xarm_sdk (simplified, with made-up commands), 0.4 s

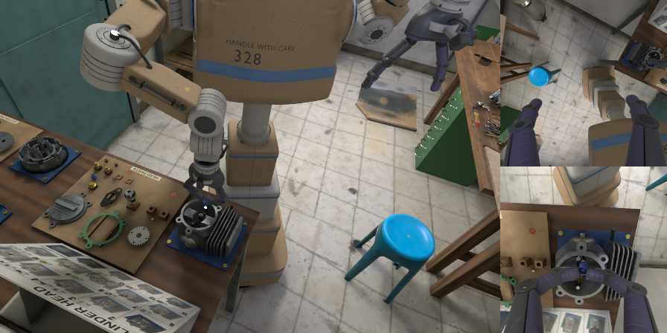R 361 -172 107, -1 -2 -100, 44 90 -2, 9, tips 0 -14 130, 0 11 131. L 345 221 485, 0 0 -100, 0 -100 0, 126, tips 0 75 146, 0 -74 147. Base. Camera 841 -165 790, -66 14 -74, 9 99 10
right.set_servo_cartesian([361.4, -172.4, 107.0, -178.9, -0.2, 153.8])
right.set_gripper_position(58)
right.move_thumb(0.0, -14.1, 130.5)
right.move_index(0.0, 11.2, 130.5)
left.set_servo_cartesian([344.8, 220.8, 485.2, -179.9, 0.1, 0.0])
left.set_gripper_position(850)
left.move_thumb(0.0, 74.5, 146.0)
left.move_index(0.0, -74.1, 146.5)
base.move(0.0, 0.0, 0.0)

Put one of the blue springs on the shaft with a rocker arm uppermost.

right.set_servo_cartesian([360.8, -172.7, 92.2, -178.4, 0.1, 153.8])
right.set_gripper_position(0)
right.move_thumb(0.0, -6.1, 125.9)
right.move_index(0.0, -0.6, 123.6)
left.set_servo_cartesian([345.0, 221.0, 485.1, -179.9, 0.2, 0.0])
